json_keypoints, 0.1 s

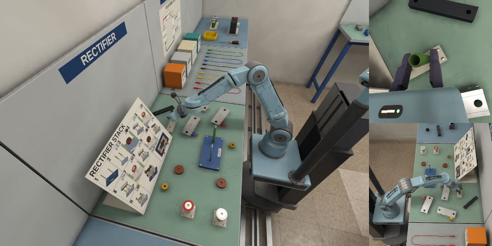R 687 69 945, 68 -26 -69, -36 -93 0, 32. Base. Camera 417 805 1684, 18 -66 -73, -97 -24 -3
{"arm": {"points": [605.0, 99.7, 1027.7, 695.9, 92.8, 945.4, 677.5, 44.3, 945.5]}, "base": [0.0, 0.0, 0.000]}

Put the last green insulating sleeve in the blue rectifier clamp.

{"arm": {"points": [604.9, 99.7, 1027.6, 690.2, 77.9, 945.4, 683.1, 59.2, 945.4]}}
